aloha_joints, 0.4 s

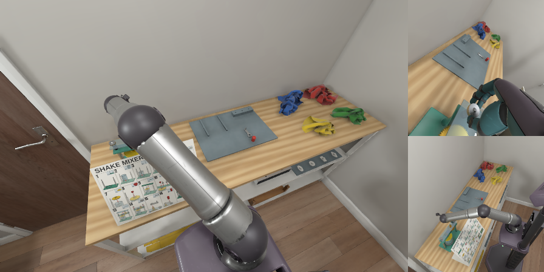R joints -33 54 -16 61 -21 83 119, 619 137 224, 0 -1 -100, -5 -100 1, 20, tips 15 30 124, 24 65 125, 5 64 125, -10 43 56, -22 42 51. Torso joints 810. Base. Camera 16 127 833, 61 -25 -75, -37 -93 0
[-0.573, 0.947, -0.287, 1.058, -0.358, 1.446, 2.085, 0.21, 0.015, 0.030, 0.124, 0.024, 0.065, 0.125, 0.005, 0.064, 0.125, -0.010, 0.043, 0.056, -0.022, 0.042, 0.051, 0.810, 0.000, 0.000, 0.000]

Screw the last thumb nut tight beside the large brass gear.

[-0.575, 0.701, -0.234, 1.492, -0.640, 0.826, 1.630, 0.31, 0.015, 0.024, 0.125, 0.024, 0.071, 0.125, 0.005, 0.070, 0.125, -0.010, 0.043, 0.056, -0.022, 0.042, 0.051, 0.810, 0.000, 0.000, 0.000]
